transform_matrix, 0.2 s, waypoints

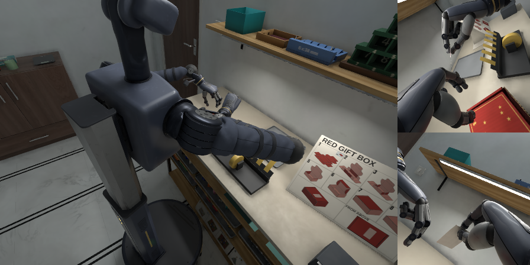R 542 -43 255, 78 26 -57, 57 8 82, 0, tips 16 43 123, 17 52 125, 6 45 63, -10 43 56, -22 41 51. L 536 77 184, 6 -24 -97, -26 93 -25, 47, tips 15 -16 124, 24 -77 125, 6 -78 125, -10 -40 66, -21 -40 59. Base. Camera -228 -477 807, 57 48 -67, 67 -75 2
right matrix: -0.260 0.569 0.780 0.542 0.962 0.084 0.259 -0.043 0.082 0.818 -0.570 0.255; gripper: 0.000; thumb: 0.016 0.043 0.123; index: 0.017 0.052 0.125; middle: 0.006 0.045 0.063; ring: -0.010 0.043 0.056; little: -0.022 0.041 0.051
left matrix: -0.963 -0.265 0.058 0.536 -0.271 0.932 -0.240 0.077 0.009 -0.247 -0.969 0.184; gripper: 0.047; thumb: 0.015 -0.016 0.124; index: 0.024 -0.077 0.125; middle: 0.006 -0.078 0.125; ring: -0.010 -0.040 0.066; little: -0.021 -0.040 0.059
base: 0.000 0.000 0.000

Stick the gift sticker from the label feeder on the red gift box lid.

right matrix: -0.259 0.569 0.780 0.531 0.963 0.085 0.257 0.004 0.080 0.818 -0.570 0.237; thumb: 0.019 0.062 0.114; index: 0.023 0.026 0.110; little: -0.021 0.041 0.052
left matrix: -0.932 -0.361 0.040 0.533 -0.363 0.920 -0.147 0.109 0.016 -0.152 -0.988 0.177; gripper: 0.028; thumb: 0.015 -0.026 0.124; index: 0.024 -0.065 0.125; middle: 0.006 -0.066 0.125; little: -0.022 -0.040 0.060
